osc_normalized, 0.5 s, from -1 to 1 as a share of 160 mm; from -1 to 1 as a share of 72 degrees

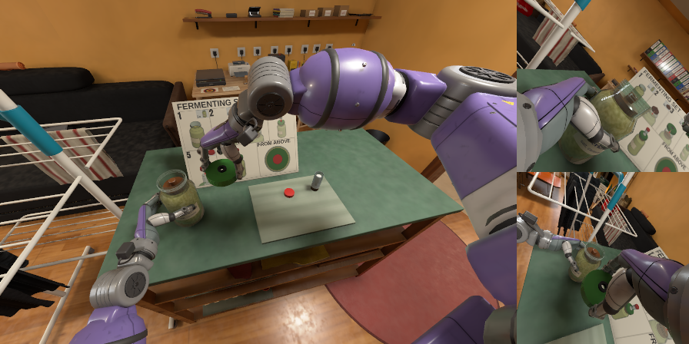R 475 -69 203, 0 0 -100, 70 72 0, 74, tips 15 5 125, 24 96 127, 6 93 125, -10 42 56. L 528 64 91, 50 -85 -14, -86 -50 0, 90, tips 15 5 124, 21 -101 126, 4 -100 126, -13 -99 122. Base. Head -23 44. Camera 163 -31 493, 66 -27 -70, -38 -92 0

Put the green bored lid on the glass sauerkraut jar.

[0.306, 0.687, 0.111, 0.005, 0.000, 0.088, -0.24, 0.000, 0.000, 0.000, 0.000, 0.000, 0.000, 0.000, 0.000, 0.000, 0.000, 0.000, 0.000, 0.000, 0.000, 0.000, 0.000, 0.000, 0.000, -0.57, 0.000, 0.000, 0.000, 0.000, 0.000, 0.000, 0.000, 0.000, 0.000, 0.000, 0.000, 0.000, 0.000, 0.000, 0.000, 0.000, 0.000]
